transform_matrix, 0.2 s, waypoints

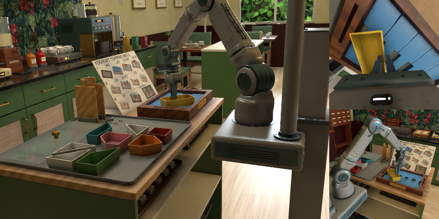R 487 -244 72, -6 5 -100, 72 -69 -8, 13. Base. Camera -136 1302 493, 38 -88 -28, -92 -39 -4
matrix: 0.695 0.717 -0.060 0.487 0.719 -0.693 0.050 -0.244 -0.006 -0.078 -0.997 0.072; gripper: 0.013
base: 0.000 0.000 0.000

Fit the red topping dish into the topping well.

matrix: 0.688 0.723 -0.060 0.486 0.725 -0.687 0.049 -0.238 -0.005 -0.077 -0.997 0.093
